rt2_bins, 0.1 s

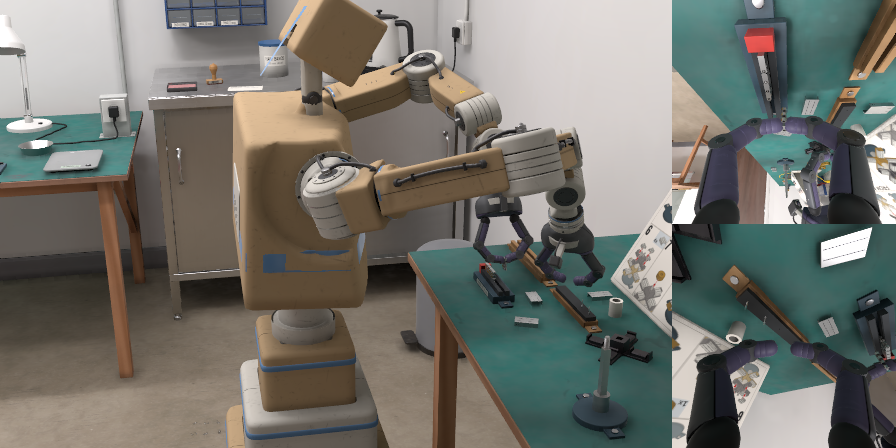R 486 -153 64, 24 29 -92, -77 64 0, 13, tips 0 -15 130, 0 15 131. L 401 -40 61, 1 -44 -90, 100 0 1, 0, tips 0 9 129, 0 -8 130. Base. Camera -156 -1520 729, 14 93 -35, 99 -16 -2

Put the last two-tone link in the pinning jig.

0 132 123 124 129 125 128 229 128 128 128 128 128 128 124 127 127 128 128 128 254 128 128 128 128 128 128 128 128 128
